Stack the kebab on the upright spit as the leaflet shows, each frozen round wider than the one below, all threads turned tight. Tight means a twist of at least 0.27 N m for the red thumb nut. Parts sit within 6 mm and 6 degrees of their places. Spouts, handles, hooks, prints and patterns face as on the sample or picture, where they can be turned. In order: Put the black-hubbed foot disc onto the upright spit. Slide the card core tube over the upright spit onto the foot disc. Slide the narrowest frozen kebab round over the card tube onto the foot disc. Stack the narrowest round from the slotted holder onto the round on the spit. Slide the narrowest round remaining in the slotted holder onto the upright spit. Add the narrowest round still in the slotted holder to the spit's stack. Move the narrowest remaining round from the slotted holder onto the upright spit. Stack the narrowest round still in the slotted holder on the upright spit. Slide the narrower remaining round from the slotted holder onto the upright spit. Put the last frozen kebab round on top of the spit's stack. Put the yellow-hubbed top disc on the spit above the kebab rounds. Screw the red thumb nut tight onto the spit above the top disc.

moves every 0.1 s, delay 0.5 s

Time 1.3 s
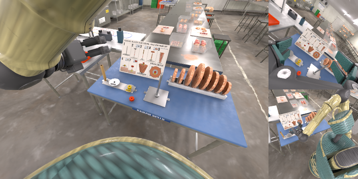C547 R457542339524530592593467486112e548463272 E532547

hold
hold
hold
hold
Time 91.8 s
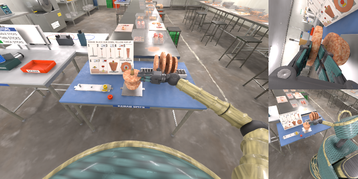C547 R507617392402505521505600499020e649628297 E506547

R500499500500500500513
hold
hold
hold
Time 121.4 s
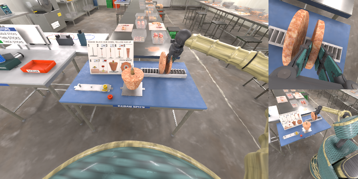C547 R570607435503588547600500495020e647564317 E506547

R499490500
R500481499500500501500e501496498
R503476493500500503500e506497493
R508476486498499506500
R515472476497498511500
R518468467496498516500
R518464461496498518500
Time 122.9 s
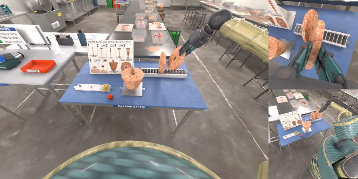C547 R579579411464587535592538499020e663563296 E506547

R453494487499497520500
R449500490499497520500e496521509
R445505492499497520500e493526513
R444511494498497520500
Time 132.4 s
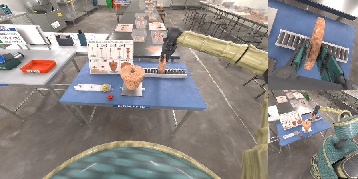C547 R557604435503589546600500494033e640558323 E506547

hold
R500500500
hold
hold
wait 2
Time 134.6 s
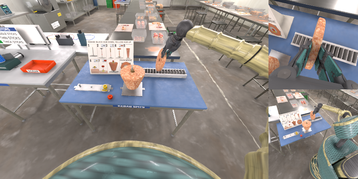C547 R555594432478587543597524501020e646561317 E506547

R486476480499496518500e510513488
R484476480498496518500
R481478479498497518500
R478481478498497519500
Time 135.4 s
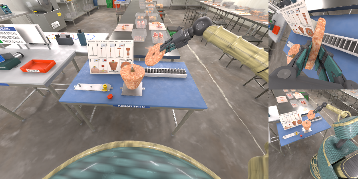C547 R546577417432566533571569509020e656571307 E506547

R466512475497498519500
R465520475496498519500
R467526477496499518500
R469530479496499517500
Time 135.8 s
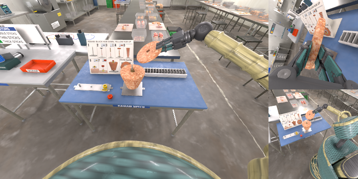C547 R536571408416546527550586509020e658579304 E506547

R478526484496500514500
R487519490497500511500
R494508496
R497502498500500503500
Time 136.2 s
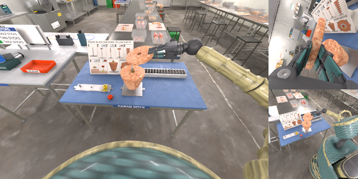C547 R522577398406524522526597505020e657594302 E506547

hold
hold
R500501498
R500504497
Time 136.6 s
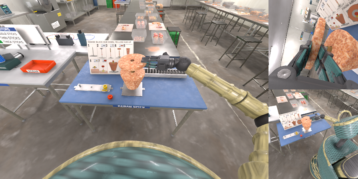C547 R512588391403506522506600499020e655611300 E506547

R500508497
R500511499
R499515500
R499516499
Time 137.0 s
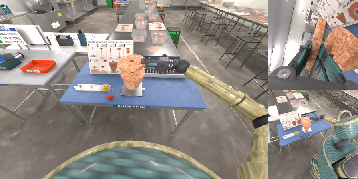C547 R512589391402505522505600499020e655612299 E506547

R499513499
R500508499
R499503500
R499500500501500502500
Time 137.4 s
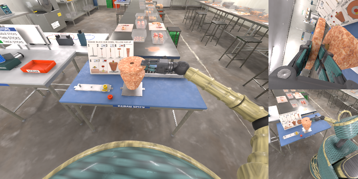C547 R512592390402505522505600499020e655614298 E506547

hold
R500499499500500502500
R500499499500500501522
hold
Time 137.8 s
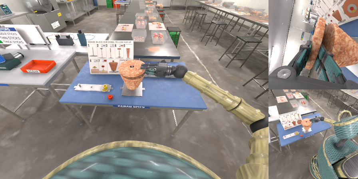C547 R512599390402505522505600499020e654618297 E506547

R499499500500500501500
hold
hold
hold
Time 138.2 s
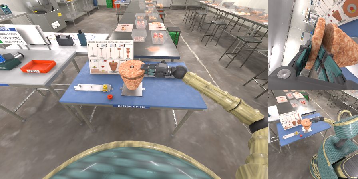C547 R512599390402504522504600499020e654619296 E506547

R500501500
R505501498
R511501497
R515502496
R516503496
R514504497
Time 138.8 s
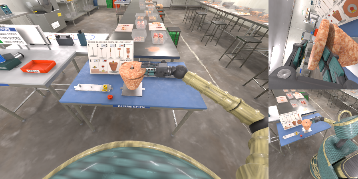C547 R512599390402504522504600499042e654618297 E506547

R513507498
R514508497
R515504496500500498500
R508492494501500494500
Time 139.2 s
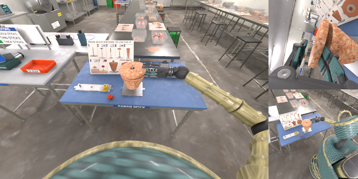C547 R515599389402504521504600499042e656619294 E506547

R498484493502499491500e508473505
R487476491503498488500e503468515
R479472489504498486500e500462521
R471471489505497485500
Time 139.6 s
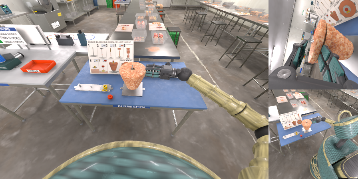C547 R521602388402503522503600499042e658621289 E506547

R464474490505496485500
R459478491505496484500
R454484493506496483500
R449489494507495483500e467459546
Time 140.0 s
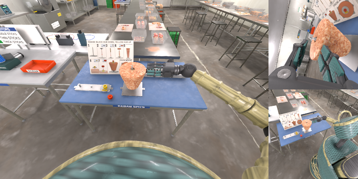C547 R521596385403514521515599502042e661611291 E506547

R446497497507495483500e460462547
R446504499507495482500
R448511501508495482500e453467543
R449517502508495483500e449473540
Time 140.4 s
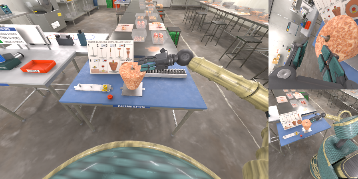C547 R506585381408534518536593511042e656592305 E506547

R451522505508496484500e448475536
R454525506508496484500e445477533
R457531507508495483500
R460536509508495483500
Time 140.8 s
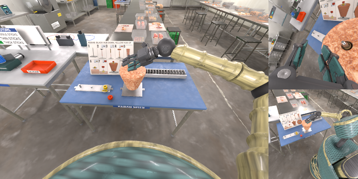C547 R484585379418555516557579524042e640576325 E506547

R464540510509496484500
R468542511509496484500
R473544512509496484500
R477545514509496484500e450499514
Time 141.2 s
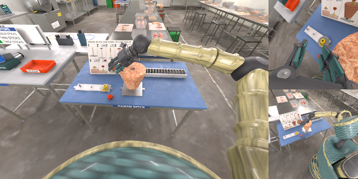C547 R463592381432571518572559537042e617564341 E506547

R482545514509496484500
R487541513509497485500
R492532511507498488500
R495523507505498492500
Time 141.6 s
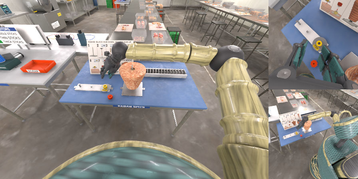C547 R447609386450583524581535548042e594557350 E506547

R498512504
R499504501501500499500
hold
R500500499
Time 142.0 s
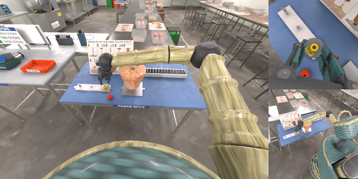C547 R438627392469589533583509556042e574556355 E506547

hold
hold
R501500500
hold
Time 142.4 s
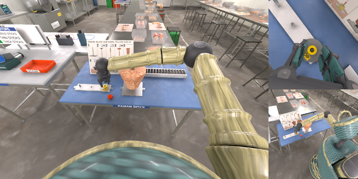C547 R437634394475590537582500557042e568556356 E506547

hold
hold
R498506502500500500505
R497512504
R496516506
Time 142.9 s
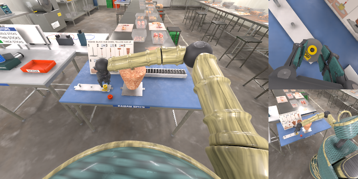C547 R437634394475590537582500557042e568556356 E506547

R495516506
R495513505
R497510504
R499505502
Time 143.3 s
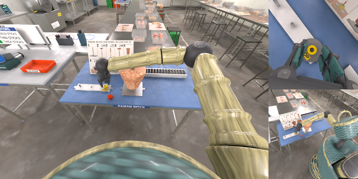C547 R437635394475590537582500557042e567557356 E506547

hold
hold
hold
R500500500500499500480
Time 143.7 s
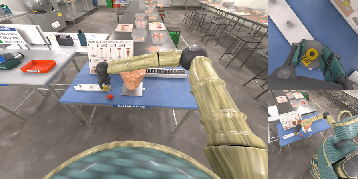C547 R435641396475590536582500557047e565561357 E506547

hold
hold
hold
hold
R500499500500500500494
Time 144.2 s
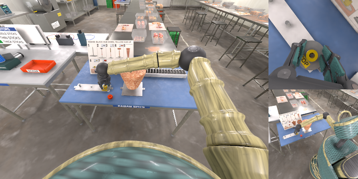C547 R435643397475590537582500557047e564562357 E506547

hold
hold
R500498499
R500490499
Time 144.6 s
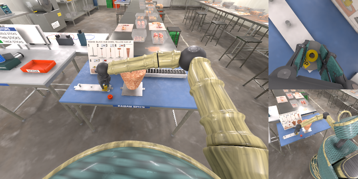C547 R435643397475590536582500558032e564562357 E506547

R501481500
R505472500e507489498
R509465499e514484496
R514457499
R516451499
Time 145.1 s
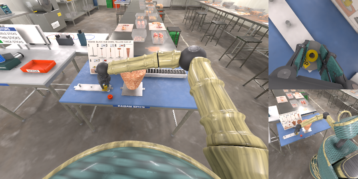C547 R435642397475590536582500558032e565562357 E506547

R517450498500500500500
R517451498
R519451498
R521452498e522479490
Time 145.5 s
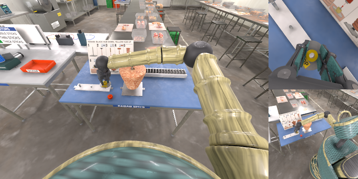C547 R438629397474589537582500558032e568556356 E506547

R526455498
R531459499
R538465499
R543471500
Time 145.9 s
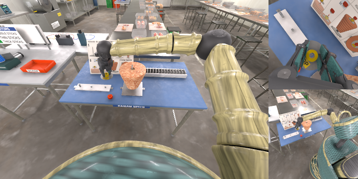C547 R445608396474589537582500558032e576544352 E506547

R548480501499501500500
R551487501e544503482
R550494501
R546500502
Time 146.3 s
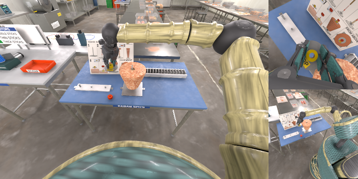C547 R457590395474589537582500558032e587536347 E506547

R535504502
R522505502
R510503501
hold
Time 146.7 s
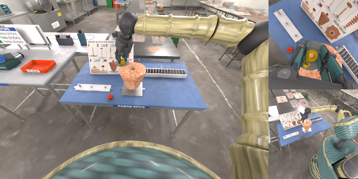C547 R478582396474589537582500557032e605533340 E506547

hold
hold
hold
hold
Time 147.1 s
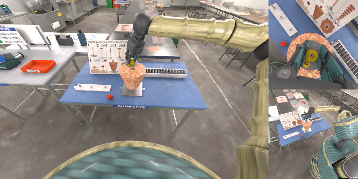C547 R491583397475590537582500557032e618536334 E506547

hold
hold
R499499500
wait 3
R500508499
R500516498501499499500
R500520499
R500519500
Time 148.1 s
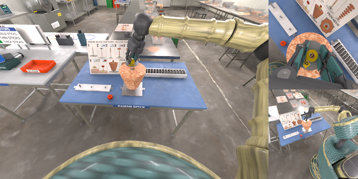C547 R491583397475590537582500557032e618536333 E506547

R500517500e502512503
R500513499
R500507499
hold
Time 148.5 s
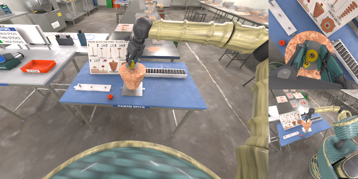C547 R491588396475589537582499558032e618537334 E506547

hold
hold
R500501500500500500524
hold
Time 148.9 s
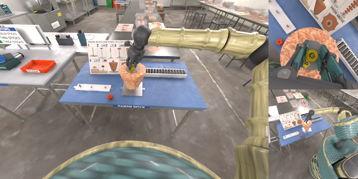C547 R491595396475589537582499558032e619541335 E506547

hold
hold
hold
hold
R501495498
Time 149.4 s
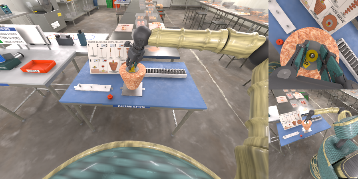C547 R491595396475589537582499558034e619542335 E506547

R502487495500498499500
R501483492501494498500
R498483492501488496500
R493486492500484494500
R487488491500483493500
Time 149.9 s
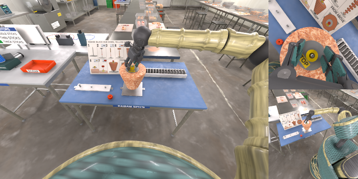C547 R491595396475589537582499558056e619542335 E506547

R481490489500483493500
R478492488500483494500
R476496488500483494500
R473501487500482494500
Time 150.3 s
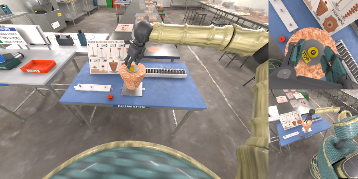C547 R492589393474590536576496565056e620538333 E506547

R471506486500482494500e474502514
R470511486499483493500e472505515
R471516486499483494500
R471521486499483494500
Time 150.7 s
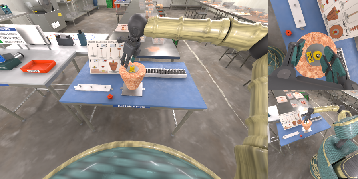C547 R485585389475592529556489582056e613535336 E506547

R473526486499483494500
R474531487498483494500
R477534488498483494500
R480537489498483494500
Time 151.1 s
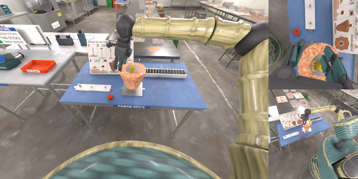C547 R473587383478595523531485594056e602535342 E506547

R483540490498482494500
R486541491498483494500e478523511
R489540492498483494500
R492539494497483494500
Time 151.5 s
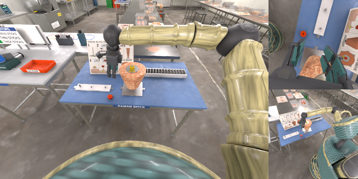C547 R461598377482597515505485599056e590538347 E506547

R494536495497483494500
R496533496497484494500
R497528497498486495500
R499523498498489496500
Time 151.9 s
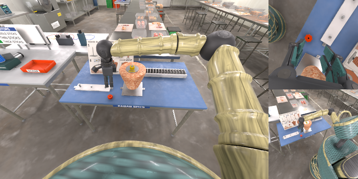C547 R453615373488599509478489597056e579547352 E506547

R500515499499493497500
R500506500
hold
R500499500500500500500
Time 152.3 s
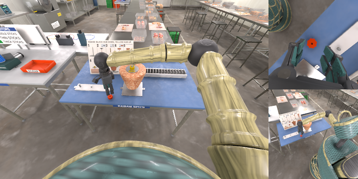C547 R450631371496600502453496588056e571555355 E506547

hold
hold
R501510499
R502519499
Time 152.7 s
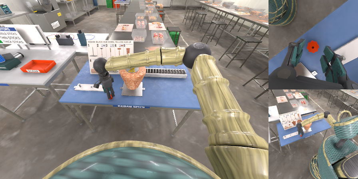C547 R450638370500600500443500582056e567558356 E506547

R502521500
R501516500500499501500
R500509499
R500502500500500500500
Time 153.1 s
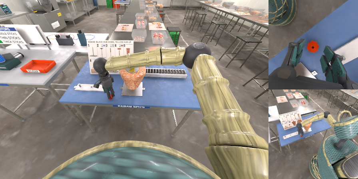C547 R450638370500600500443500582056e567558356 E506547

hold
hold
R500500500500500500460
R500500500500500500460
